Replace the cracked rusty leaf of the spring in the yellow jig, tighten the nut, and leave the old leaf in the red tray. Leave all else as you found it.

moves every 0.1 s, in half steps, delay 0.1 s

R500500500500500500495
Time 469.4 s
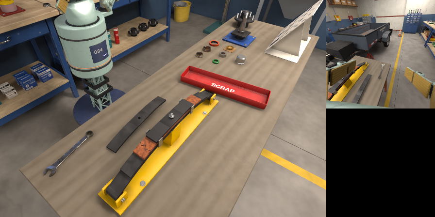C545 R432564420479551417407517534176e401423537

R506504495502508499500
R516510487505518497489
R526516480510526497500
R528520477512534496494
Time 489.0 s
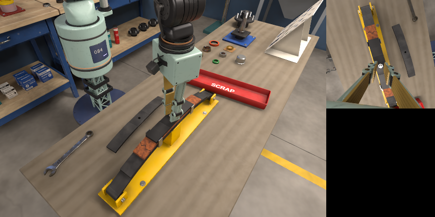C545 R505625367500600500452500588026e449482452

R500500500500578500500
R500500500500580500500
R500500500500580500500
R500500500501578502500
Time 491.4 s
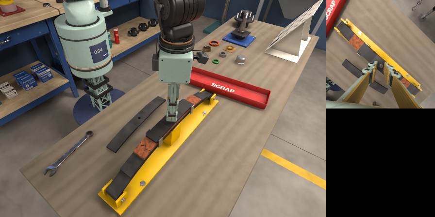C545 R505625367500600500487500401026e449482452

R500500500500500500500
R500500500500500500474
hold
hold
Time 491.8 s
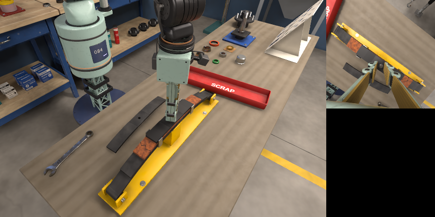C545 R505625367500600500482500402024e449482452

hold
hold
hold
hold
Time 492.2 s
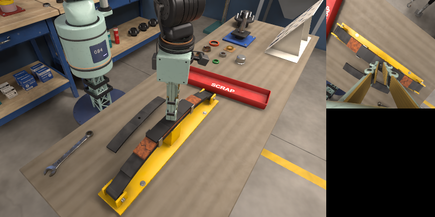C545 R505625366500600500482500402016e449482452

hold
R500500500500466500500
R500500500500432500500
R500500500500420500500
R500500500500420500500
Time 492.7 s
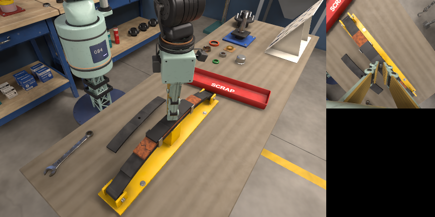C545 R505625366500600500508500400016e449482452

R500500500500422500500
R500500500500422500500
R500500500500420500500
R500500500500420500500
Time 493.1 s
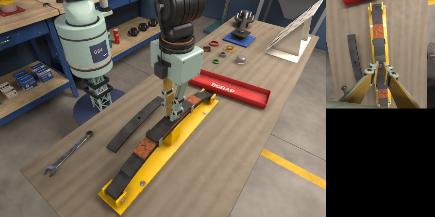C545 R505625366500600500570500429016e449482452

R501500502500422500500
R501500502500422500500
R500500500500422500500
R498500501500422500500
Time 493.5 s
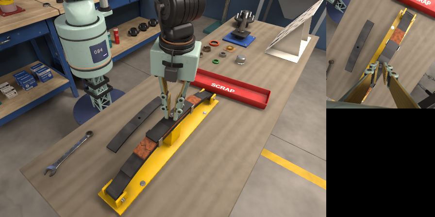C545 R505625366500600500598500482016e449482452

R498500501500422500500
R500500500500420500500
R501500502500420500500
R500500500500422500500
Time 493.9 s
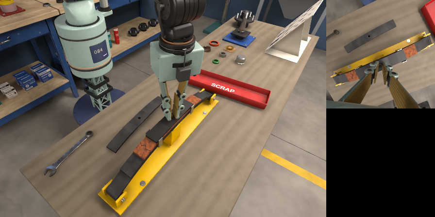C545 R505625366500600500591500542016e449482452

R498500501500422500500
R498500501500420500500
R498500501500420500500
R498500501500422500500
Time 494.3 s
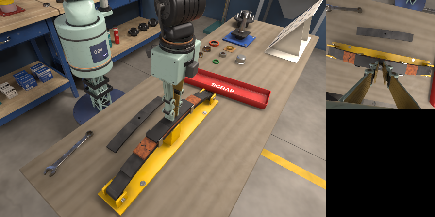C545 R505625366500600500550500587016e449482452

R498500501500422500500
R498500501500420500500
R498500501500422500500
R498500501500422500500
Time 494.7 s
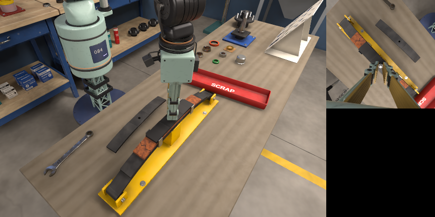C545 R505625366500600500491500600016e449482452

R500500500500422500500
R500500500500422500500
R498500501500420500500
R498500501500420500500
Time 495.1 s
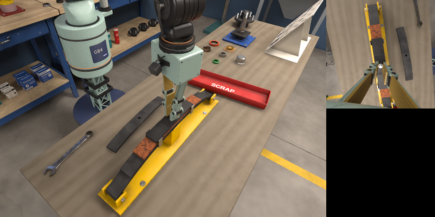C545 R505625367500600500436500576016e449482452

R500500500500422500500
R500500500500422500500
R500500500500420500500
R500500500500422500500
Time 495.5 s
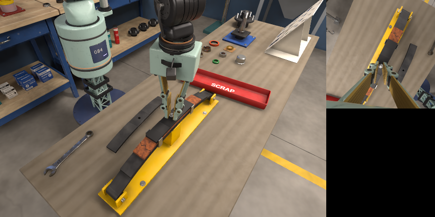C545 R505625367500600500405500533016e449482452

R500500500500422500500
R500500500500432500510
R500500500500462500500
hold
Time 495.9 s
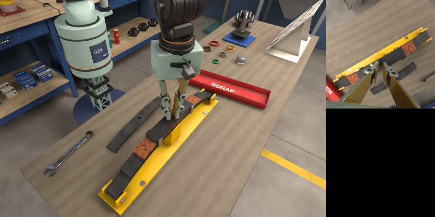C545 R505625367500600500404500472017e449482452

hold
hold
R500500500500500500500
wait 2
R500500500500534500500
R500500500500570500500
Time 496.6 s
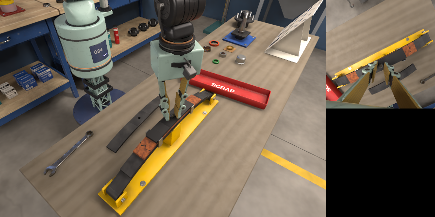C545 R505625367500600500404500471026e449482452

R500500500500580500500
R500500500500580500500
R500500500500580500500
R500500500500580500500
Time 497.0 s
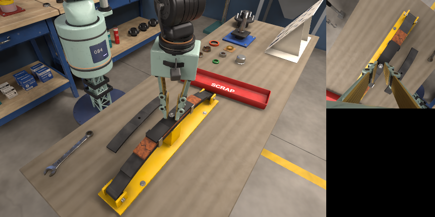C545 R505625367500600500404500527026e449481452

R500500500500580500500
R500500500500580500500
R500500500500578500500
R500500500500578500500
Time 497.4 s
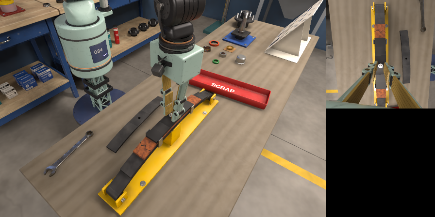C545 R505625367500600500432500573026e449481452

R500500500500580500500
R500500500500580500500
R500500500500580500500
R500500500500580500500
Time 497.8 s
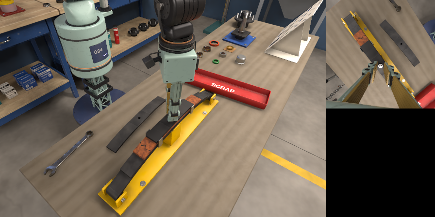C545 R505625367500600500494500600026e449481452

R500500500500580500500
R500500500500578500500
R500500500500578500500
R500500500500580500500
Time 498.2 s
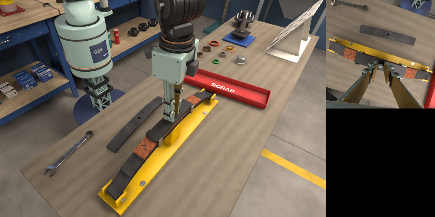C545 R505625367500600500553500585026e449481452

R500500500500580500500
R500500500500580500500
R500500500500580500500
R500500500500580500500
